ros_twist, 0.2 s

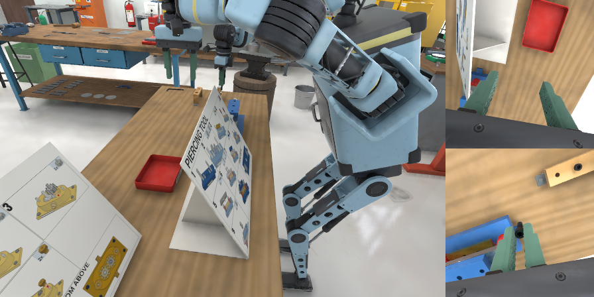R 492 -209 1001, 1 0 -100, -14 -99 0, 12. L 560 220 1161, -1 0 -100, 100 1 -1, 57. Base. Camera 372 885 1380, 7 -83 -56, -99 -12 5

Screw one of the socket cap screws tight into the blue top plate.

right_twist: {linear: {x: -0.082, y: 0.251, z: 0.077}, angular: {x: 0.04, y: 0.01, z: 1.45}}
right_gripper: {position: 0.000}
left_twist: {linear: {x: 0.000, y: 0.000, z: 0.000}, angular: {x: 0.00, y: 0.00, z: 0.00}}
left_gripper: {position: 0.057}
cmd_vel: {linear: {x: 0.000, y: 0.000}, angular: {z: 0.00}}
